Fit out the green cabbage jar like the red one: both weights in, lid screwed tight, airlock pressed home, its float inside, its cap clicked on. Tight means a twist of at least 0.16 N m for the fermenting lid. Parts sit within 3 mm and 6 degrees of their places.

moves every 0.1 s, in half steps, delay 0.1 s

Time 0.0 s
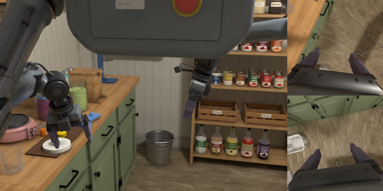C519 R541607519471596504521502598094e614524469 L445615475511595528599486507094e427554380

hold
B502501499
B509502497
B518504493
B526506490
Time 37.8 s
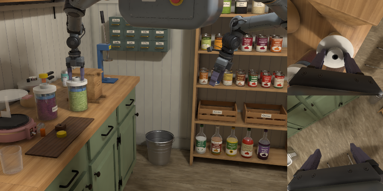C519 R588607619473596512549502587094e643524550 L404620684500600500600500501060e423515622

L500500500500402500500
L502500501500402500500
L500500500500402500500
L500500500500402500500
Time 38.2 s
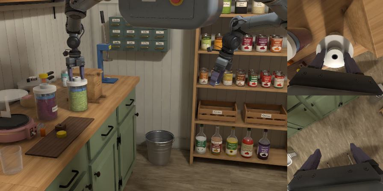C519 R588607619474596512549502587094e643524550 L404620684500600500572500569060e423517621

L498500499500400500500
L500500500500402500500
L500500500500402500500
L500500500500402500500
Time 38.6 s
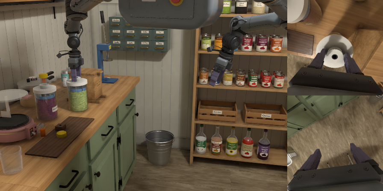C519 R588607619474596512549502587094e643524550 L404620684500600501505499600060e424519621

L500500500500402500500
L500500500500402500500
L501500498500402500500
L503500499500402500500
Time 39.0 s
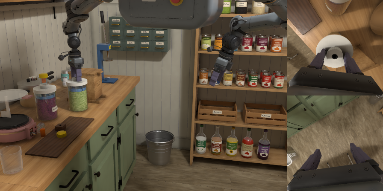C519 R588607619474596512549502587094e643524550 L403620684500600500435499576060e424521620

L500500500500402500500
L500500500501402498500
L500500500501404498500
L500500500500422500500
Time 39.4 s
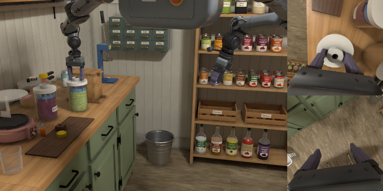C519 R588607619473596512549502587094e643524550 L403620683500600501401500511060e425522619

L500500500500446500476
L500500500500472500500
L500500500
L500500500500498500500
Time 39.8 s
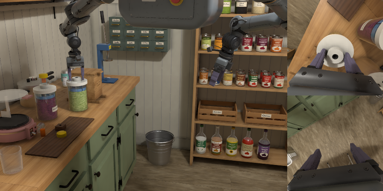C519 R588608619473596512549502587094e643524550 L404620683500600501403500476060e425523619

hold
hold
hold
hold
L501504498500522500500
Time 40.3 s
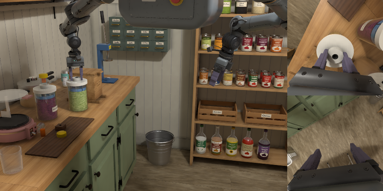C519 R588607619473596512549502587094e643524550 L404620683500600500403500476046e425523619

L501508498500546500500
L501508498500570500500
L501508498500590500500
L501508498500600500500
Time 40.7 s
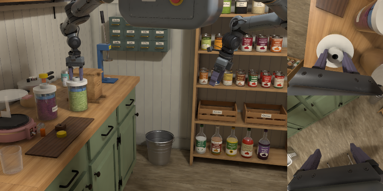C519 R588607619473596512549502587094e643524550 L404620683500600501401500516046e425523619

L501508498500600500500
L501508498500600500500
L501508498500600500500
L501508498499600502500
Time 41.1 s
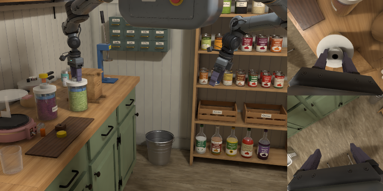C519 R588608619473596512549502587094e643524550 L404621683500600500440500580046e425521620

L501508498499600502500
L501508498500600500500
L501508498500600500500
L501508498500600500500
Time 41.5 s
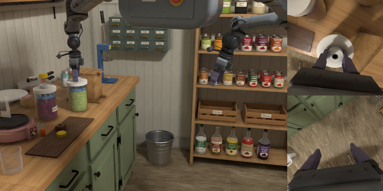C519 R588608619473596512549502587094e643524550 L404621683500600500510500599046e424519621

L501508498500600500500
L501508498500600500500
L500508500500600500500
L500508500502600501500
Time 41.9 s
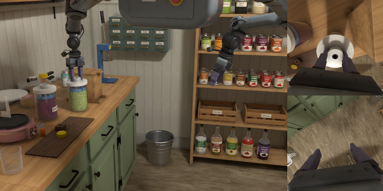C519 R588607619473596512549502587094e643524550 L404621683500600500576500565046e424517621

L500508500502600501500
L500508500500600500500
L501508498500600500500
L501510498500600500500
